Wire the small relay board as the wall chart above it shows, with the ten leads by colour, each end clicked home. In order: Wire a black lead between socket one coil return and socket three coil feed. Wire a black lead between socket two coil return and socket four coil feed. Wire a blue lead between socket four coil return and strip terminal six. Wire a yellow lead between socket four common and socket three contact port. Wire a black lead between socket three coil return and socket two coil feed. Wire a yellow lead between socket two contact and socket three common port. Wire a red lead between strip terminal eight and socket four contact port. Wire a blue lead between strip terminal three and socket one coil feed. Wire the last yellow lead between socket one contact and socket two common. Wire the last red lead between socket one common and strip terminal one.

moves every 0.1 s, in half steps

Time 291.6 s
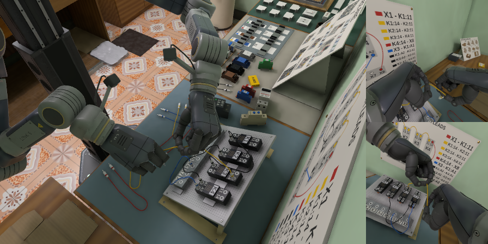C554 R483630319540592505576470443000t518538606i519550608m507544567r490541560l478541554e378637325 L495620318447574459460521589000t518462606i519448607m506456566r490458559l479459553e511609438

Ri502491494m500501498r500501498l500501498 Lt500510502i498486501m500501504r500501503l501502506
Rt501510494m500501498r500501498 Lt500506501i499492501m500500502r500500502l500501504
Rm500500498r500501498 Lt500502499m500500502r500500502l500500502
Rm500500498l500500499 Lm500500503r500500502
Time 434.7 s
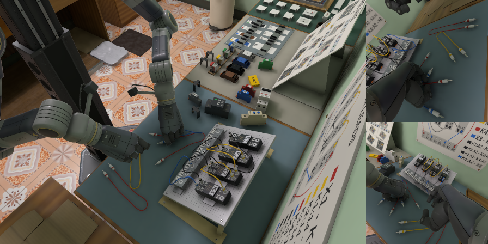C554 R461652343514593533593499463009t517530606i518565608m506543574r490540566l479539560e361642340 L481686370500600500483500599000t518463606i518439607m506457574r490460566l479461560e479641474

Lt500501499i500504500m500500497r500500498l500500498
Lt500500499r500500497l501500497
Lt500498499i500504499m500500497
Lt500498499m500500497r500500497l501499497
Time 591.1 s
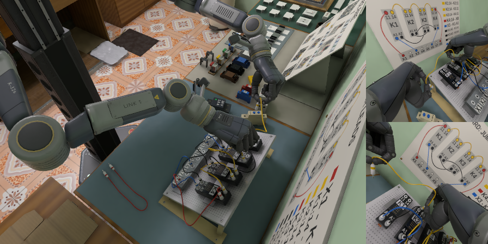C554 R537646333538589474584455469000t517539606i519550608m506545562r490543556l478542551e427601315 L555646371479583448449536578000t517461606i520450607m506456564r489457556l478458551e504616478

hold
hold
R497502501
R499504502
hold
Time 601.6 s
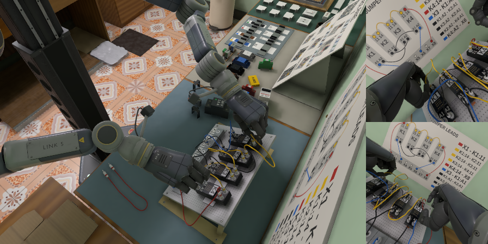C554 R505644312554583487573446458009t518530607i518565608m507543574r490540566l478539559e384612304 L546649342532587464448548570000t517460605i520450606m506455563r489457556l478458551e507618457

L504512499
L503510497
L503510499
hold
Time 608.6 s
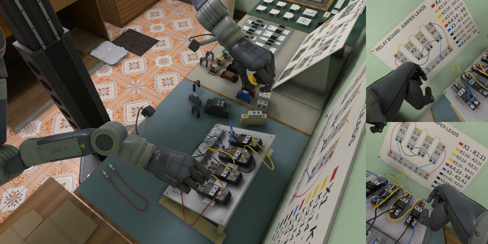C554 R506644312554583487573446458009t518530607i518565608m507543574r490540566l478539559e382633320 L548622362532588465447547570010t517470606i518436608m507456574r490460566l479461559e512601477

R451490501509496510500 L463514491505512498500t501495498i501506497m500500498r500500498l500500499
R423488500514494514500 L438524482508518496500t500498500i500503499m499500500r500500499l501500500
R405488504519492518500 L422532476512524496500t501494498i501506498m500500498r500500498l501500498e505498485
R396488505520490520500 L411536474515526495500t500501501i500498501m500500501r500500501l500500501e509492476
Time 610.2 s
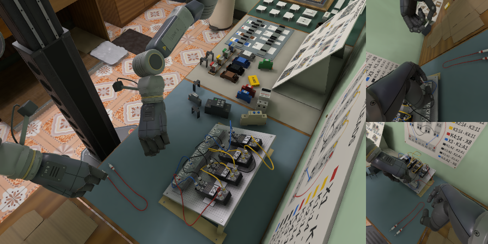C554 R441637316514593534593499464009t518530607i518565608m507543574r490540566l478539559e332597318 L475655339522595480522516596007t518468606i518437608m506456574r490460566l479461560e514600439

L408538473512530496500e478486413
L410538474512530496500
L413536475512528496500
L426530482510522497500
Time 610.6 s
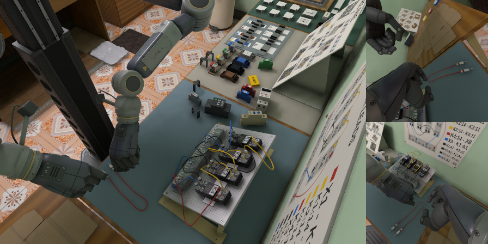C554 R441637315514593534593499464009t518530607i518565608m507543574r490540566l478539559e332597317 L456663333521596485543505590007t518468606i518437608m506456574r490460566l479461560e508597421

L443522486507516498500
L462516493505512498500
L476508496503508499500
L490502498
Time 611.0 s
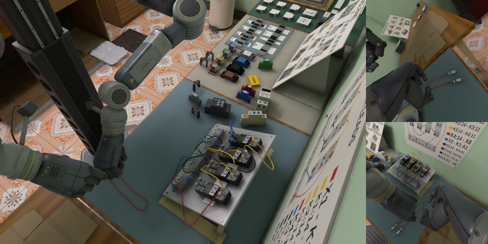C554 R441637315514593534593499464009t518530607i518565608m507543574r490540566l478539559e332597317 L447667330522597487551500586007t518468606i518437608m506456574r490460566l479461560e503598412

hold
hold
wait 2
L501498504
hold
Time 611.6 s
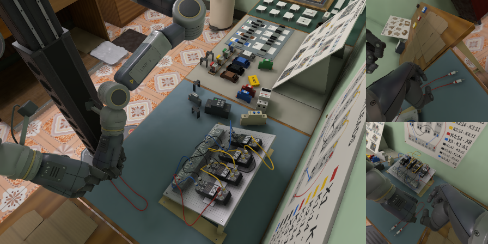C554 R441637315514593534593499464009t518530607i518565608m507543574r490540566l478539559e332597317 L446667330521597487552500586007t518468606i518437608m506456574r490460566l479461560e503598412

hold
hold
L499520504
L501540504e492518499
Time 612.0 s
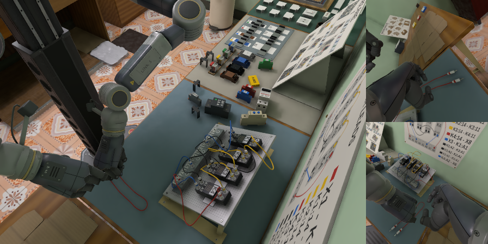C554 R441637315514593534593499464009t518530607i518565608m507543574r490540566l478539559e332597317 L446671330521597487552500586007t518468606i518437608m506456574r490460566l479461560e503599413

L500552506
L500552506
L501546504
L501536503
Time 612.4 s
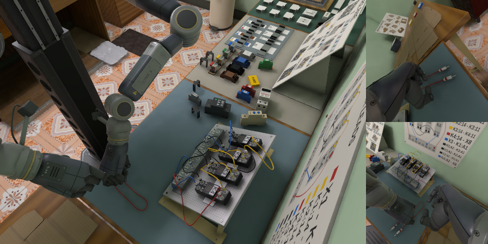C554 R441637315514593534593499464009t518530607i518565608m507543574r490540566l478539559e332597317 L447681331521597487552500586007t518468606i518437608m506456574r490460566l479461560e501605413

L499526504
L499518504
L499514502
L501512503
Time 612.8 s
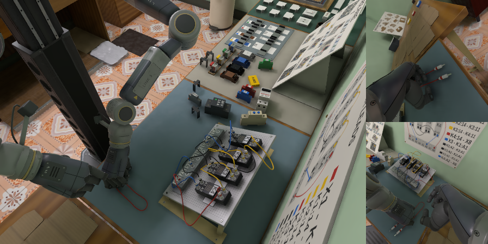C554 R441637315514593534593499464009t518530607i518565608m507543574r490540566l478539559e332597317 L447685331521597487552500586006t518468606i518438608m506456574r490460566l479461560e499608414

hold
L501504504
Lt500496501i501503501
Li501504501
Lt500496500
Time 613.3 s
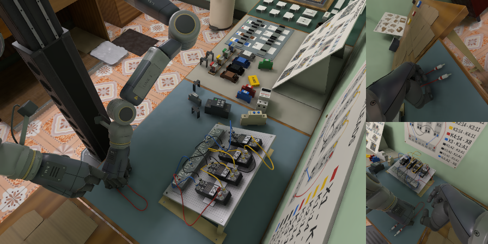C554 R441637315514593534593499464009t518530607i518565608m507543574r490540566l478539559e332597317 L447685331521597486552501586003t518466606i519439607m506456574r490460566l479461560e499608414

Li500504501
L501504504i500504501
Lt500499500i500504501
Lt499498500i500504500
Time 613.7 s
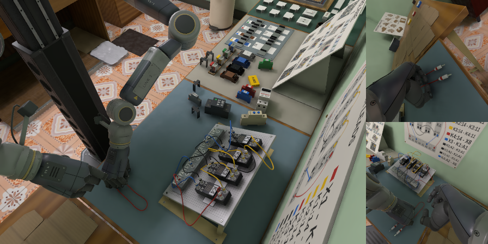C554 R441637315514593534593499464009t518530607i518565608m507543574r490540566l478539559e332597317 L446685331521597486552501586000t518464606i519443608m506456574r490460566l479461560e499608414

Lt500497500i501505500
hold
Lt500497500
Lt500497500i500504500
Lt500496500
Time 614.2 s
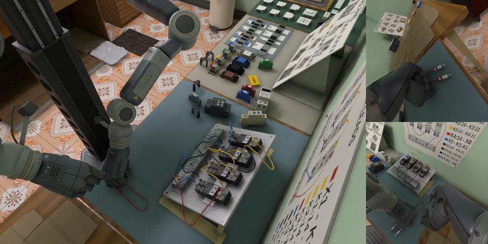C554 R441637315514593534593499464009t518530607i518565608m507543574r490540566l478539559e332597317 L446685331521597486552501586000t517460607i519448607m506456574r490460566l479461560e499608414

Lt500496500
Lt500496500i500504499
Lt500500499i500501500
Lt501497497i501503498m500500499r500500499l500500499
Lt501496497i501504498m500500497r500500497l501500497
hold
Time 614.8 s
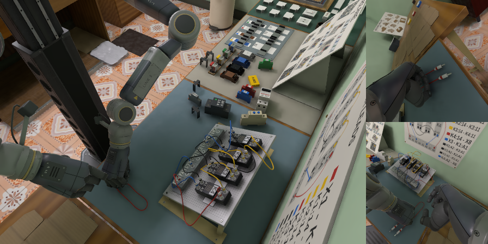C554 R441637315514593534593499464009t518530607i518565608m507543574r490540566l478539559e332597317 L446685331521597487552501586000t517460606i520449607m507456573r490460565l479461559e499608414

Lm500500497r500500497
Lm500500497r500500497l501500497
Lm500500497
L501502504m500500497r500500497
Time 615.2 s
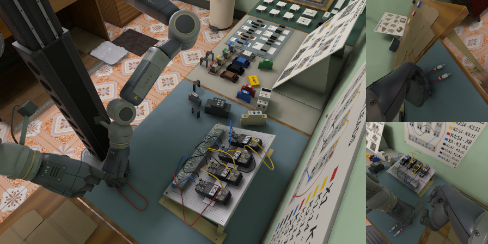C554 R441637315514593534593499464009t518530607i518565608m507543574r490540566l478539559e332597317 L446685331521597486552501586000t517460606i520449607m507456569r490460561l479461555e499608414

L501496504m500500497r500499497l500499498
L501486504m500500497
L501472504m500500497e509476493
L499462502t500497498r500499499l500499499e511470493
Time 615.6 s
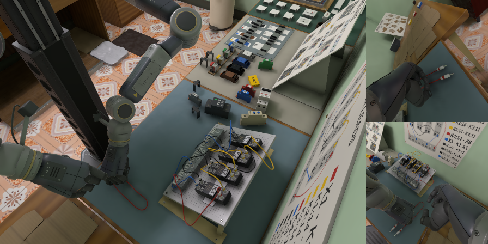C554 R441637315514593534593499464009t518530607i518565608m507543574r490540566l478539559e332597317 L447681331522597487552500586000t517460607i520449608m507456565r490459559l479460553e500606414

L499448502501496503500i500502499m500500501r500499500l500499500
L500428500500490506500r500499501l500500501
L502410501500482511500m500500502
L502398501499476515500m500500502l500501502e518464504
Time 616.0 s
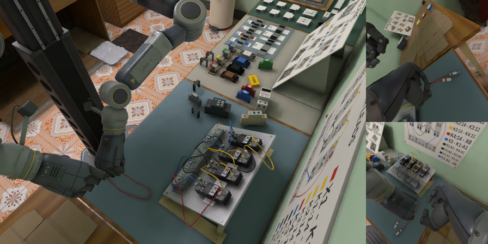C554 R441637315514593534593499464009t518530607i518565608m507543574r490540566l478539559e332597317 L447665331517598489543503590000t517460607i519449608m507456567r490458559l479460554e503600414

L503394499499472515500r500500501e515462501
L501394498499470515500e511464500
L503392499500470517500e509464499
L503394499500472517500e506464496
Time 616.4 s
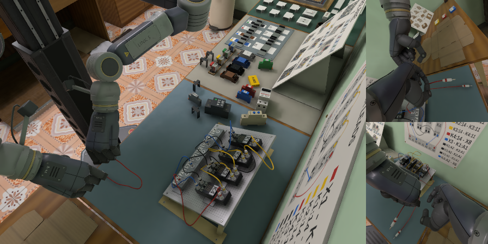C554 R441637315514593534593499464009t518530607i518565608m507543574r490540566l478539559e332597317 L447642330507599491521508597000t517460607i519449608m507456568r490458560l478460555e506592415

L503394499499472515500e505462493
L502394501499472515500e500460489
L502394501498472516500e501456492
L504394501498470516500
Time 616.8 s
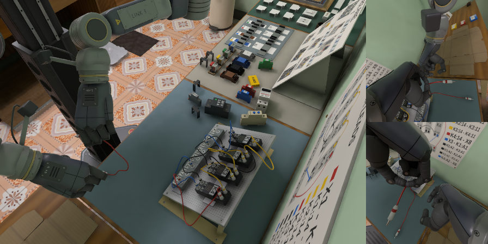C554 R441637315514593534593499464009t518530607i518565608m507543574r490540566l478539559e332597317 L447619329497599490499510599000t517460607i519449608m507456568r490458560l478460555e507583413

L508398507501470515500
Re503500499 L514402514500470517500e502458501
L522414527498470516500e508460513
R502500507 L534426540498470516500e516474527
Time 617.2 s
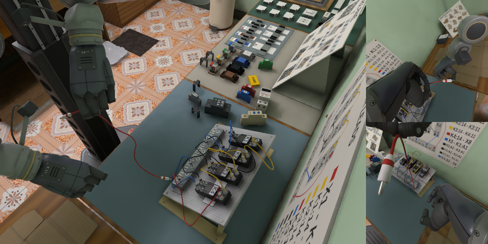C554 R441637315514593534593499464009t518530607i518565608m507543574r490540566l478539559e332597317 L451599333487598487475509596000t517460607i519449608m507456568r490458560l478460555e508574414

R512508519 L546442555500470517500e523482542
R524516534 L553454566500468517500e532492558
R537526552 L558466574498470516500e532500569
R545532563 L561476577499472515500t501496498i501503498l500499499
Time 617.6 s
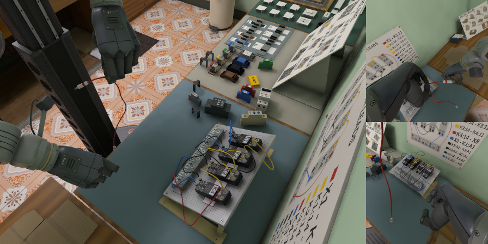C554 R447641324514593534593500464009t518530607i518565608m507543574r490540566l478539559e336599315 L462589347478596482452505588000t517460607i519449608m507456568r490458560l478460555e514572426

R549534571 L557484572500476513500m500500499r499500499
R549536571 L548488562500480511500t501495498i501504498m500500498r499500498l500499498
R545532563 L535490549501484509500
R540528555 L527492537502488507500m500499498r500499498e510508542
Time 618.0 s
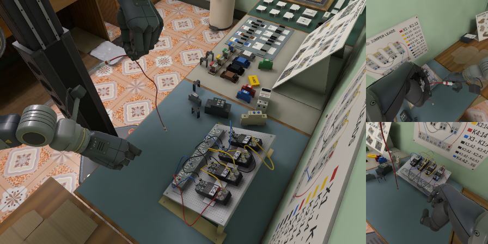C554 R458649338514593534593500464009t518530607i518565608m507543574r490540566l478539559e348608311 L472586359473594478440501580000t518460607i520449608m507456566r490458558l478459553e518575440

R529522543 L518494526501492504500t500497498i500503498r500499499e506504530
R517514530 L511494517499496502500m500500501r500500501l501500501e503500520
R507506515 L504496508e500500506
Lm500501502r500501502
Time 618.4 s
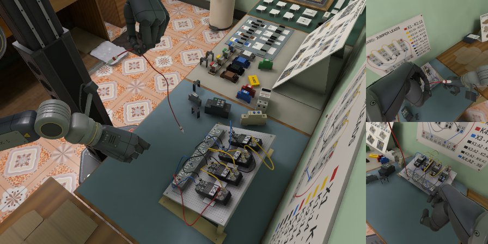C554 R461652343514593534593499463009t518530607i518565608m507543574r490540566l478539559e355614310 L474586362472593477438500578000t517460607i519449608m507456566r490458559l479459554e519576444

L497500501l500501501
Lm500500501
hold
hold
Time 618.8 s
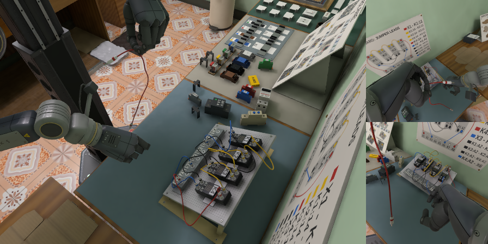C554 R461652343514593534593499464009t518530607i518565608m507543574r490540566l478539559e355614310 L474586361472593478438500578000t517460607i519449608m507456567r490459560l478460554e519576444

hold
hold
hold
hold
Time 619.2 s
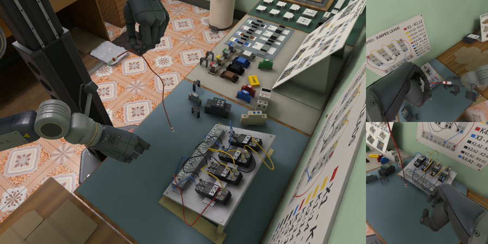C554 R461652343514593534593499464009t518530607i518565608m507543574r490540566l478539559e355614310 L474586361472593478438500578000t517460607i519449608m507456567r490459560l478460554e519576444

hold
hold
hold
hold
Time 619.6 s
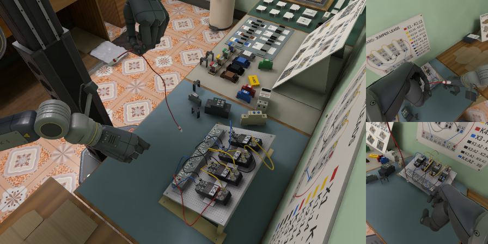C554 R461652343514593534593499464009t518530607i518565608m507543574r490540566l478539559e355614310 L474586361472593478438500578000t517460607i519449608m507456567r490459560l478460554e519576444

hold
hold
hold
hold
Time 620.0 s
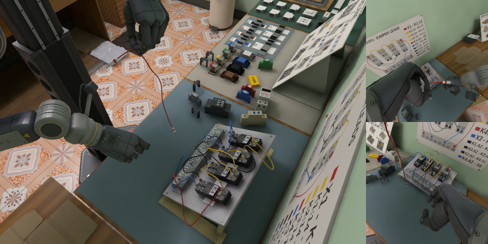C554 R461652343514593534593499464009t518530607i518565608m507543574r490540566l478539559e355614310 L474586361472593478438500578000t517460607i519449608m507456567r490459560l478460554e519576444

hold
hold
hold
hold
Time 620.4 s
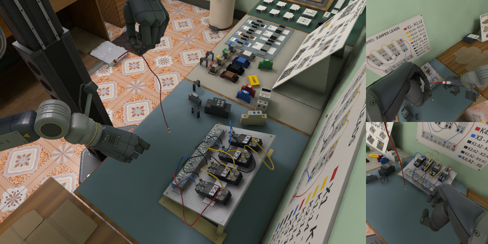C554 R461652343514593534593499464009t518530607i518565608m507543574r490540566l478539559e355614310 L474586361472593478438500578000t517460607i519449608m507456567r490459560l478460554e519576444

hold
hold
hold
hold
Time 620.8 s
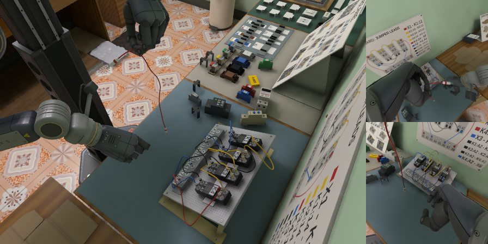C554 R461652343514593534593499464009t518530607i518565608m507543574r490540566l478539559e355614310 L474586361472593478438500578000t517460607i519449608m507456567r490459560l478460554e519576444

hold
hold
hold
hold
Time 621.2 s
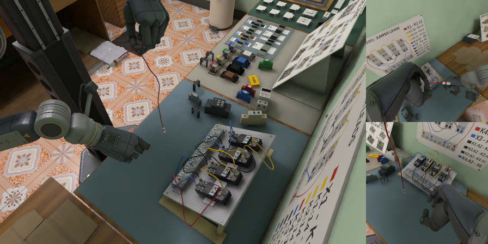C554 R461652343514593534593499464009t518530607i518565608m507543574r490540566l478539559e355614310 L474586361472593478438500578000t517460607i519449608m507456567r490459560l478460554e519576444

hold
hold
hold
hold
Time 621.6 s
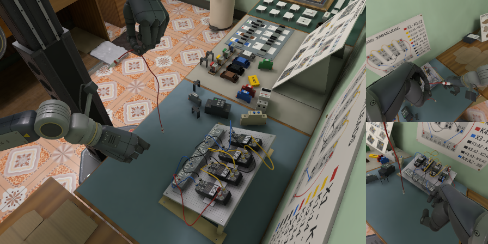C554 R461652343514593534593499464009t518530607i518565608m507543574r490540566l478539559e355614310 L474586361472593478438500578000t517460607i519449608m507456567r490459560l478460554e519576444

hold
hold
hold
hold
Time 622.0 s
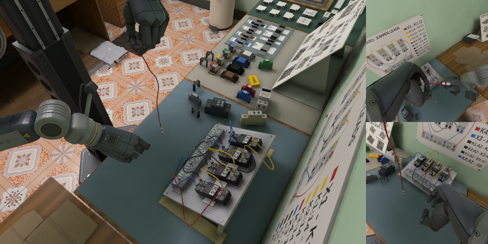C554 R461652343514593534593499464009t518530607i518565608m507543574r490540566l478539559e355614310 L474586361472593478438500578000t517460607i519449608m507456567r490459560l478460554e519576444

hold
hold
hold
hold
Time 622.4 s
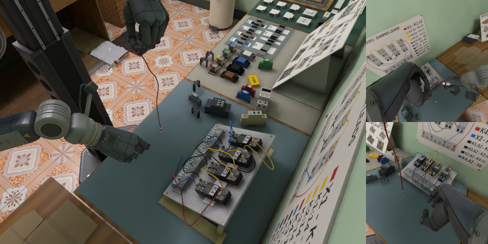C554 R461652343514593534593499464009t518530607i518565608m507543574r490540566l478539559e355614310 L474586361472593478438500578000t517460607i519449608m507456567r490459560l478460554e519576444

R518506515497492501500e531496486
R538516531497482501500
R554522545497476501500
R562526552497472501500
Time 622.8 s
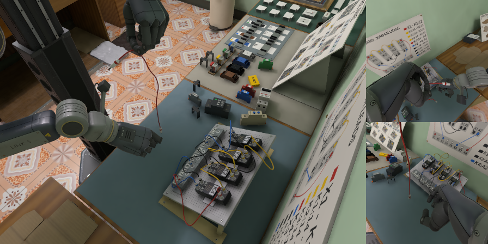C554 R470656350508594534597500477009t518530607i518565608m507543574r490540566l478539559e366614307 L474586361472593478438500578000t517460607i519449608m507456567r490459560l478460554e519576444

R554522549497474501500
R538516541498480499500 L499498504
R522508533e541502498
R511504529
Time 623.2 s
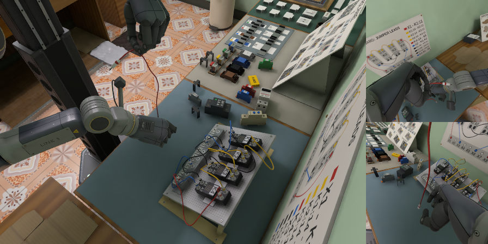C554 R478659358504594533599500489009t518530607i518565608m507543574r490540566l478539559e380615305 L474586362472593478438500578000t517460607i519449608m507456567r490459560l478460554e519576444

R504500529
R502498529
R500500517
hold
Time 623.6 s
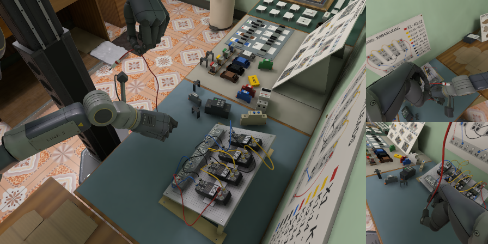C554 R479659362504594533599500489009t518530607i518565608m507543574r490540566l478539559e383617307 L474586362472593478438500578000t517460607i519449608m507456567r490459560l478460554e519576444

hold
R497498501
hold
R496500501
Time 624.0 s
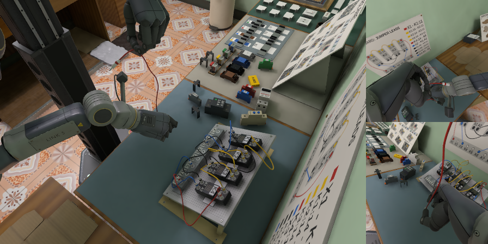C554 R478659362504594533599500488009t518530607i518565608m507543574r490540566l478539559e383617307 L474586362472593478438500578000t517460607i519449608m507456567r490459560l478460554e519576444

R491502501t500504500i500496500
R493502502i500495500
Rt500504500
Ri501495500
